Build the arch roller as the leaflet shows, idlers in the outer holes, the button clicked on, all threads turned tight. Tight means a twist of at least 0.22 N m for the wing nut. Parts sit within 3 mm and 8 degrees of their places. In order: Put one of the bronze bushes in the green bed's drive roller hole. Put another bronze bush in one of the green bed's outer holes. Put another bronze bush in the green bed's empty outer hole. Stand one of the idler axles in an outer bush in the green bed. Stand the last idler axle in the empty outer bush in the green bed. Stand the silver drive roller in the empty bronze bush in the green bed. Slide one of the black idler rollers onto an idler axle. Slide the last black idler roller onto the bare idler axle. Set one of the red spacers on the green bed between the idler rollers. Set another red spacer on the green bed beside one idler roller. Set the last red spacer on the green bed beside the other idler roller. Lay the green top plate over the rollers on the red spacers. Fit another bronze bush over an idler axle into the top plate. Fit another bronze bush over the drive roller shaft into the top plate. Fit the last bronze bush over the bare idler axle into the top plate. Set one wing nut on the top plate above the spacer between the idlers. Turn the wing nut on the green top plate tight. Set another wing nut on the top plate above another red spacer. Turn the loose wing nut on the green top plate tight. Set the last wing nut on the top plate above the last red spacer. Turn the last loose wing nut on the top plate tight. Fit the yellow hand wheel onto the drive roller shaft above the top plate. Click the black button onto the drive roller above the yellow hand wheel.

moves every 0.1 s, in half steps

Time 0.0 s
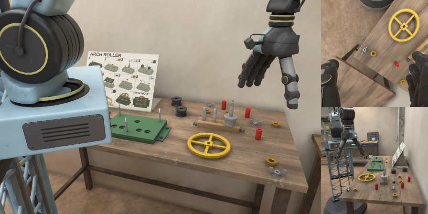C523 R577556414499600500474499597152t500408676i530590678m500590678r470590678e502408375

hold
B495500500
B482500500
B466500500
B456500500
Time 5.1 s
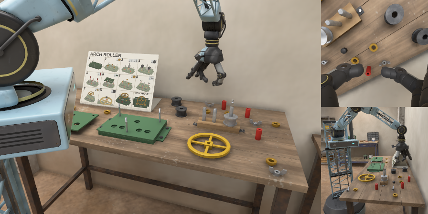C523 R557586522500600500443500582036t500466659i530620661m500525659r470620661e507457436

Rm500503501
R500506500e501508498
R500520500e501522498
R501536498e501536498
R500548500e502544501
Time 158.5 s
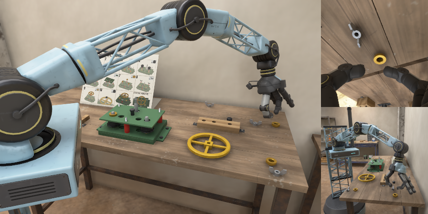C523 R623612483519595477575501566036t500469658i530624657m500528660r470624657e516509439

R537524503499508497500
R521518500
R507514500
hold
hold
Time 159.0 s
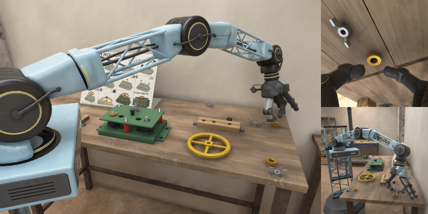C523 R627616483520595476577500564036t500469658i530624657m500528660r470624657e519521439

hold
hold
R497512501
R496522502
R496528502
R499522502
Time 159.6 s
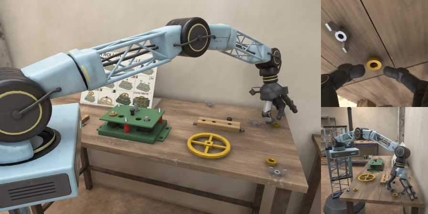C523 R626620484520595476576500564036t500469658i530624657m500528660r470624657e519522440

R500516500
R500510500
hold
hold
R500500500
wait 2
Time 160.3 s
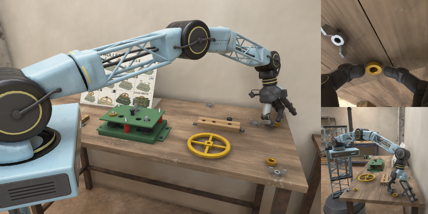C523 R626622484520595476576500564036t500469658i530624657m500528660r470624657e519524440

hold
Rt500504500m500496500
Rt500505500m500495500
Rt500505500m500495500
Rt500504500m500495500
Rm500495500
Rt500500499i500499501m500496498r500499501
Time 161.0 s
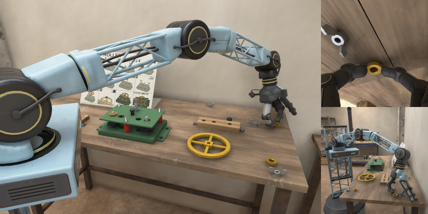C523 R626622484520595476576500564026t500474659i530624657m500523661r470624657e519523440

Rt500501498i500495504m500495497r500495504
Rt500503498i500493506m500494497r500493506
Ri500493506r500492506
Rt500505498i500493506r500493505
Rm500494498r500493505
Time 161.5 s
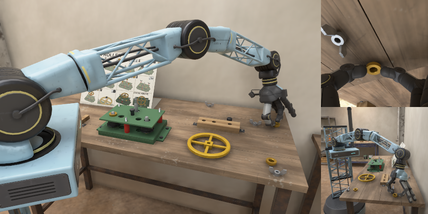C523 R626622484520595477576500564026t500473658i530618663m500522660r470615665e519523440

Ri500496503m500493498r500494505
Rt500506497m500492497r500494504
R499500497i500496503m500491496r500493504
R501496498t500507497i500494504m500490496r500495503
R501492498i500492506r500493504
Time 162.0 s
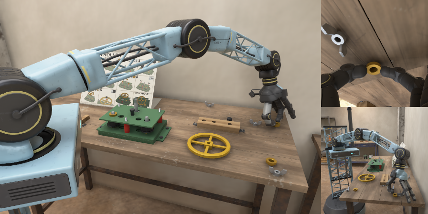C523 R626621484520595477576500564025t500473658i530615665m500522660r470606670e519523440

R500490500t500508496i500492506m500489495r500493504
R496486500i500492505m500487494r500493504
R491478499t500509496i500495503r500494503
R478468501
R455460502i500495503r500496501
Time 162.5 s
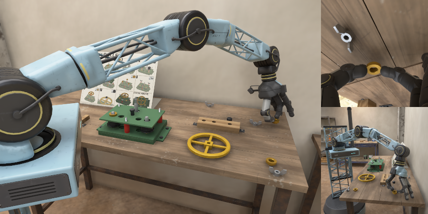C523 R623616484520595476577500564025t500474658i530607671m500522660r470597675e517517440

R429458503
R409458505500502500500
R396462504
R383464506
R374466506499502502500
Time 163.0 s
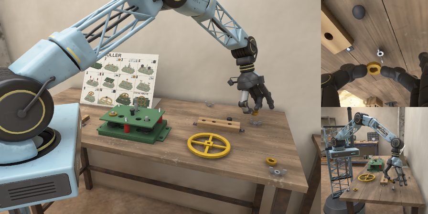C523 R597606485520595477577499564025t500474658i530602674m500522660r470595676e502487442

R370468505
R371470504499504502500
R371470504
R371470506
R370470508499502502500
